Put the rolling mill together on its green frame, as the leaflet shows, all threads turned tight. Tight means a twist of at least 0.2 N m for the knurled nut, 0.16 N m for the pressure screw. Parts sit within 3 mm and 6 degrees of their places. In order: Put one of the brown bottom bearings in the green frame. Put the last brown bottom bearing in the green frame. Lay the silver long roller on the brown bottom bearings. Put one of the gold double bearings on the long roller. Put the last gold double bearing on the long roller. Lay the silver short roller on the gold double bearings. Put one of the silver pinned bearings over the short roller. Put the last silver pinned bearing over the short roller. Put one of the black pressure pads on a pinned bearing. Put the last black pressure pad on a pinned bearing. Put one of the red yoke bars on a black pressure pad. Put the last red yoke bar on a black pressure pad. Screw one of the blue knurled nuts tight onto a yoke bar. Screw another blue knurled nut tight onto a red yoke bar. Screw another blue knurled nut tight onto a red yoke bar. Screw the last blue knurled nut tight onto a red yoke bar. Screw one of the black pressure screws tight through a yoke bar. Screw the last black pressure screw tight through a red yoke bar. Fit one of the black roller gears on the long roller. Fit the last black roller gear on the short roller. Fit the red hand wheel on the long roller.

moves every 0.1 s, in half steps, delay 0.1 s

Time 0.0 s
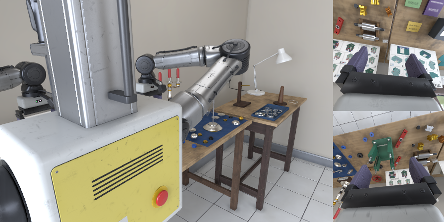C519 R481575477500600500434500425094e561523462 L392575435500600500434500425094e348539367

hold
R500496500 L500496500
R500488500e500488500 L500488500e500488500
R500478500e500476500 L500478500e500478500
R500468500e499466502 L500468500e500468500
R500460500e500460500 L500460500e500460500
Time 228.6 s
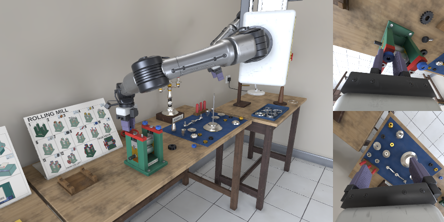C519 R586578643537593505514500401094e629482658 L454607501500600500558500581026e488532432

L499502502500560500500e497492503
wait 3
L499502502500500500510
L499502502500500500508
hold
hold
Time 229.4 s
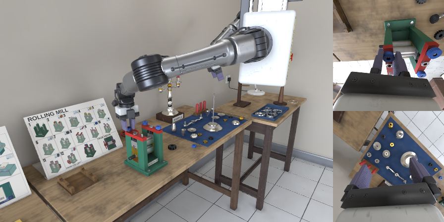C519 R586578643537593505514500401094e629483658 L454607501500600500583500555026e488531433

hold
hold
L501500498500476500500
L502500501500432500500
L502500501500402500500
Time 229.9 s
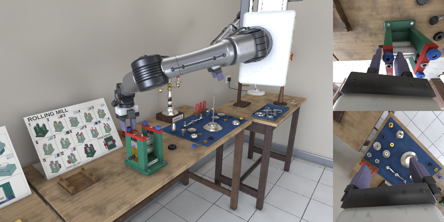C519 R586578644537593505514500401094e629483658 L454607501500600500579500561034e488531433

L500500500500392500500
L498500499500392500500e500500500
L500500500500390500500
L500500500500390500500
L501500498500392500500
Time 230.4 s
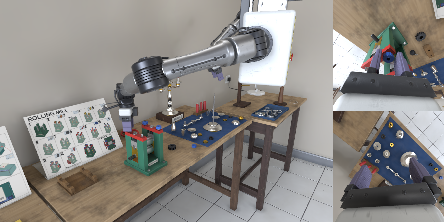C519 R586578643537593505514500401094e629482658 L454607501500600500493500600034e488533432

L500500500500392500500
L500500500500392500500e499502502
L500500500500392500500
L500498500500392500500
L500502500498392499500
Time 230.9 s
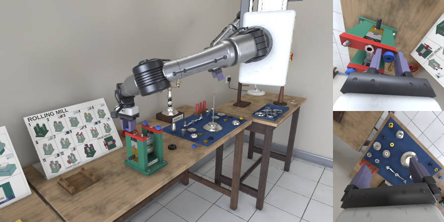C519 R586578644537593505514500401094e629482658 L454607501500600500411500546034e489534432

L500500500500390500500
L500500500500392500500e503506497
L500500500500392500500
L500500500500392500500
L500500500501392498500e502506499
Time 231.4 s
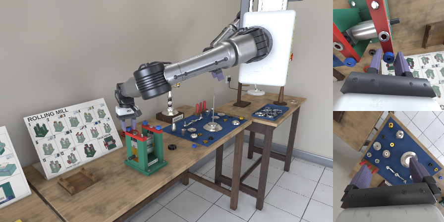C519 R586578643537593505514500401094e629482658 L454607501500600500410500456034e490537431

L500500500501392498500
L500500500500392500500
L500502500500392500500e502508499
L500502500500392500500
L500498500500390500500
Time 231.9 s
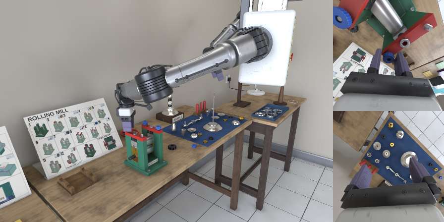C519 R586578644537593505514500401094e629482658 L454607501500600500501500400034e490539431

L500498500500392500500e502508501
L500500500498392499500
L500500500500392500500
L500502500500392500500e502506499
L500502500500392500500
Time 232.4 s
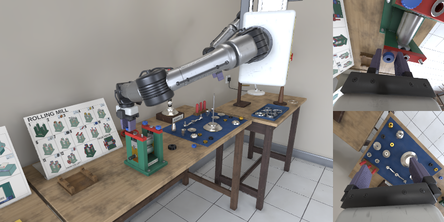C519 R586578644537593505514500401094e629482658 L454607501500600500581500441034e491542431

L499498502500416500500
L502500501500460500500
L500500500500490500500
hold
L500500500500500500466
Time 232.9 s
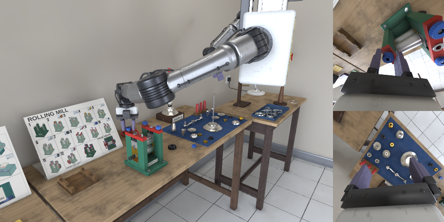C519 R586578644537593505514500401094e629482658 L454607501500600500600500506034e492543430

hold
hold
hold
hold
hold
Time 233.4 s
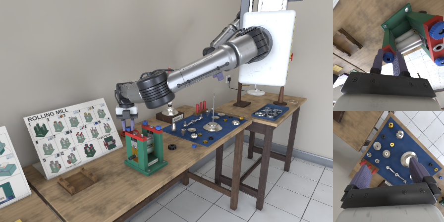C519 R586578644537593505514500401094e629483658 L454607501500600500600500507027e492543430

L500500500500526500500
L500500500500570500500
L500500500500598500500e496488501
L500500500500606500500
L500500500500608500500
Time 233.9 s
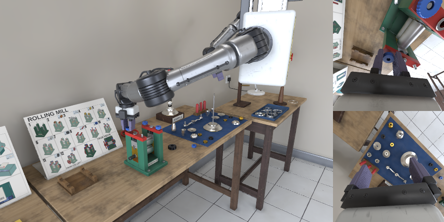C519 R586578643537593505514500401094e629482658 L454607501500600500589500454026e491542431

L500500500500610500500
L500500500500608500500e496486501
L500500500500608500500
L500500500500610500500
L500500500500610500500
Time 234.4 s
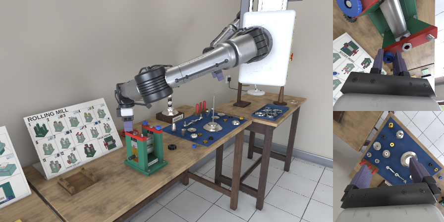C519 R586578643537593505514500401094e629482658 L454607501500600500506500400026e490539431

L499500502500608500500e495488503
L499500502500608500500
L499500502500610500500
L499500502500610500500
L499500502500608500500e498490501
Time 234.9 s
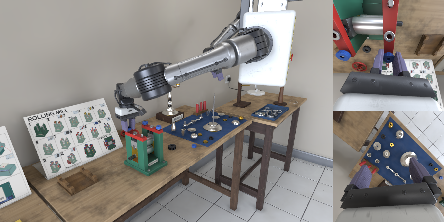C519 R586578643537593505514500401094e629483658 L454607501500600500417500444026e490537431

L499500502500608500500
L501500502500608500500
L501500502500610500500
L501500502501610498500e494486505
L501500502501610498500
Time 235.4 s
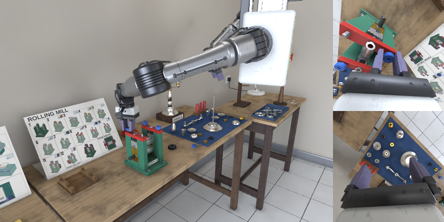C519 R586578643537593505514500401094e629483658 L454607501500600500410500543026e489536431

L501500502500608500500
L501500502500608500500
L502500501501610498500
L502500501501608498500e498490501
L502500501500608500500
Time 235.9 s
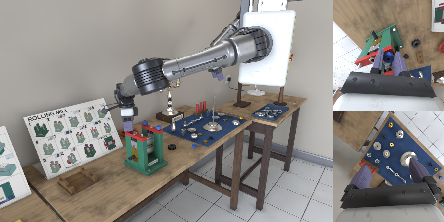C519 R586578643537593505514500401094e629483658 L454607501500600500490500600026e488534432

L502500501500608500500
L502500501500610500500
L502500501500610500500e497490503
L502500501500584500500
L502500501500540500500
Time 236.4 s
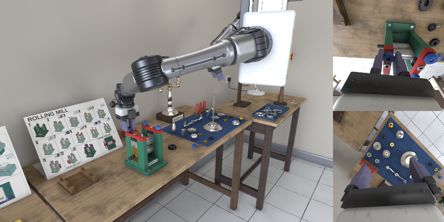C519 R586578643537593505514500401094e629483658 L454608501500600500579500561026e488531433

hold
hold
L502500501500500500510
L502500501500500500508
hold
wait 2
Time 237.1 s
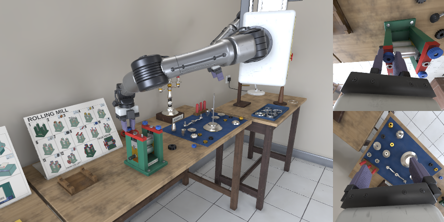C519 R586578643537593505514500401094e629482658 L454608501500600500585500553026e488531433

hold
L498500499500492500500
L498500499500454500500
L500500500500412500500
L501500498500394500500
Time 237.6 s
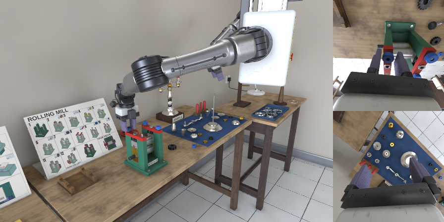C519 R586578644537593505514500401094e629482658 L454608501500600500570500572034e488531433

L500500500500392500500e500502500
L500500500500392500500
L500500500500392500500
L500500500500390500500
L500500500500390500500e502506499
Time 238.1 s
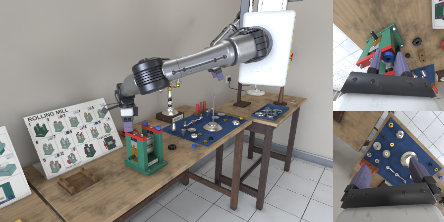C519 R586578644537593505514500401094e629483658 L454608501500600500475500597034e488533432

L500500500500392500500
L500500500500392500500
L500500500501392498500e500504500
L500500500501392498500
L498500499500392500500
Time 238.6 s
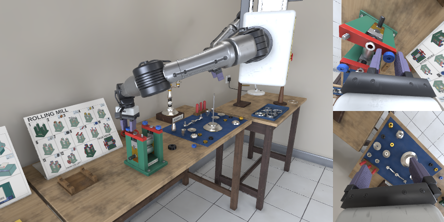C519 R586578644537593505514500401094e629483658 L454608501500600500404500529034e489535432

L500500500498392499500
L502500501498392499500e502504501
L500500500500390500500
L500500500500390500500
L501502498500392500500
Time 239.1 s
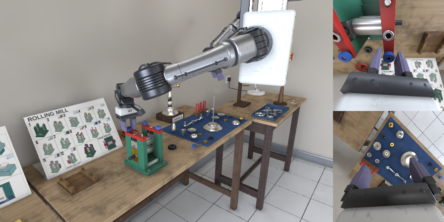C519 R586578644537593505514500401094e629482658 L454608501500600500426500432034e490537431

L500500500500392500500e500502500
L500500500500392500500
L500498500500392500500
L502500501500392500500
L500502500500390500500
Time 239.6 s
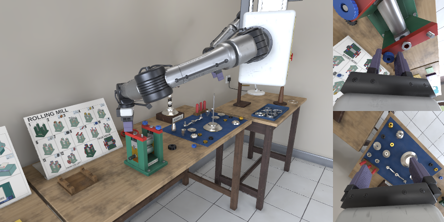C519 R586578644537593505514500401094e629482658 L454607501500600500520500402034e490539431

L500500500500392500500e502506501
L500500500500392500500
L500500500500392500500
L500502500500392500500
L500500500500400500500e502508501
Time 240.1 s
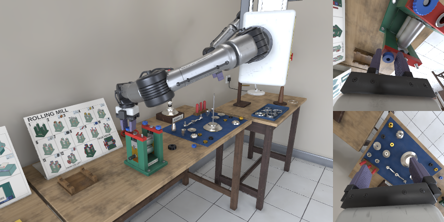C519 R586578644537593505514500401094e629482658 L454608501500600500590500457034e492542431

L500498500500438500500
L500500500500478500500
hold
L500500500500500500466
hold
L500500500
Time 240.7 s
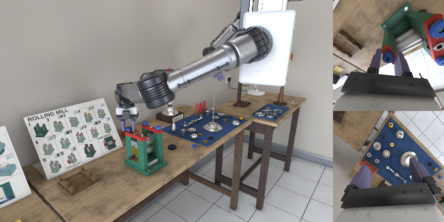C519 R586578644537593505514500401094e629482658 L454608501500600500600500504034e492543430

hold
hold
hold
hold
hold
L502500501500508500500
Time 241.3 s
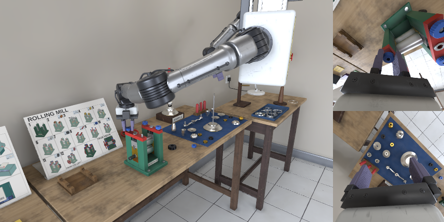C519 R586578644537593505514500401094e629482658 L454608501500600500600500504026e492543430

L502500501500546500500
L502500501500586500500
L502500501500606500500e493484502
L500500500500610500500
L500500500500610500500
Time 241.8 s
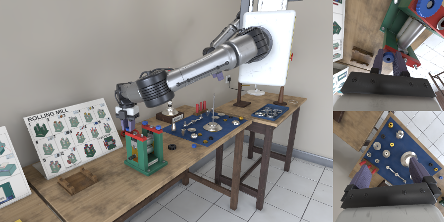C519 R586578643537593505514500401094e629483658 L454608501500600500588500452026e491542431

L500500500500608500500
L500500500500608500500
L502500501500608500500e495488503
L502500501500608500500
L502500501500608500500
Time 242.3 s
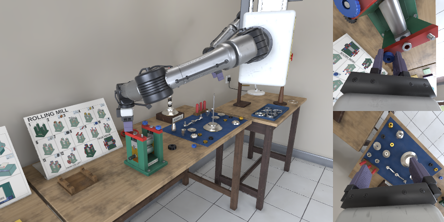C519 R586578643537593505514500401094e629483658 L454608501500600500504500400026e490539431

L500500500500608500500
L500500500500608500500e495486503
L502500501500608500500
L502500501500608500500
L502500501500608500500
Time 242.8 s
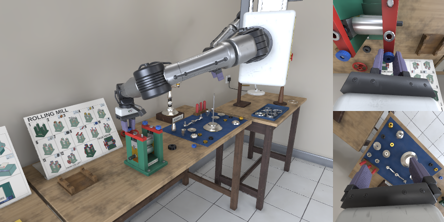C519 R586578643537593505514500401094e629483658 L454608501500600500417500445026e489537431

L502500501500608500500
L502500501500610500500e495486503
L502500501500610500500
L502500501500608500500
L502500501500608500500
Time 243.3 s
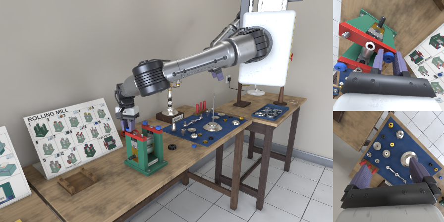C519 R586578644537593505514500401094e629483658 L454608501500600500410500543026e489535432

L502500501500610500500
L502500501501610498500
L502500501501608498500e497488503
L502500501500608500500
L502500501500610500500
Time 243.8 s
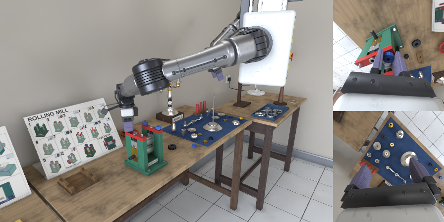C519 R586578643537593505514500401094e629482658 L454608501500600500490500599026e488533432

L502500501500608500500
L502500501500608500500
L502500501500602500500e498492501
L502500501500564500500
hold
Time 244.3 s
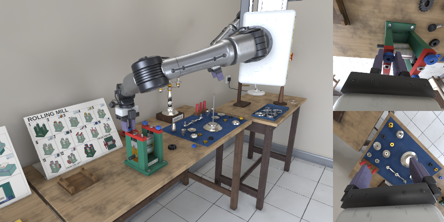C519 R586578644537593505514500401094e629482658 L454608501500600500579500561026e488532433

hold
hold
L502500501500500500510
L502500501500500500508
hold
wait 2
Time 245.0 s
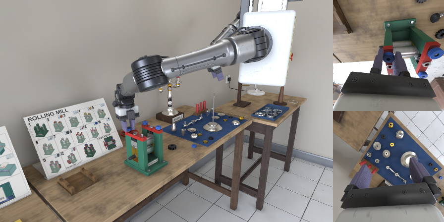C519 R586578643537593505514500401094e629483658 L454608501500600500585500553029e488531433

hold
L498500499500474500500
L498500499500430500500
L500500500500402500500e500500500
L500500500500392500500
